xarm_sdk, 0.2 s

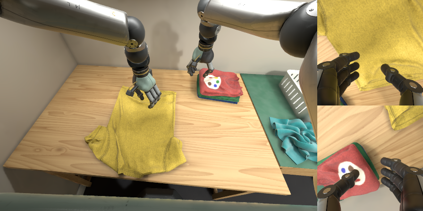R 704 -185 147, 10 -7 -99, 50 86 -1, 43, tips 0 -31 145, 23 29 147, 0 29 147, -23 29 147. L 528 69 128, -4 -8 -100, 52 85 -9, 43, tips 0 31 145, 23 -29 147, 0 -29 147, -23 -29 147. Base. Head 2 52. Camera 131 3 600, 61 2 -79, 4 -100 0
right.set_servo_cartesian([704.1, -185.3, 147.5, -179.4, 7.3, 149.8])
right.set_gripper_position(291)
right.move_thumb(0.0, -31.4, 145.3)
right.move_index(23.0, 29.5, 146.9)
right.move_middle(0.0, 29.4, 147.1)
right.move_ring(-23.0, 29.5, 147.0)
left.set_servo_cartesian([527.7, 68.5, 128.2, -174.6, 0.4, 148.5])
left.set_gripper_position(288)
left.move_thumb(0.0, 31.0, 145.2)
left.move_index(23.0, -29.4, 146.8)
left.move_middle(0.0, -29.5, 147.2)
left.move_ring(-23.0, -29.5, 146.6)
base.move(0.0, 0.0, 0.0)
head.move(2.1, 52.0)

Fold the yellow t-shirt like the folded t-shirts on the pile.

right.set_servo_cartesian([701.8, -191.9, 147.6, -179.4, 6.5, 143.9])
right.set_gripper_position(299)
right.move_thumb(0.0, -31.9, 145.3)
right.move_index(23.0, 30.0, 147.0)
right.move_middle(0.0, 30.4, 147.1)
right.move_ring(-23.0, 30.9, 146.7)
left.set_servo_cartesian([515.5, 59.6, 128.3, -175.0, 0.1, 143.3])
left.set_gripper_position(308)
left.move_thumb(0.0, 32.0, 145.2)
left.move_index(23.0, -30.4, 146.9)
left.move_middle(0.0, -30.4, 147.1)
left.move_ring(-23.0, -30.4, 146.6)
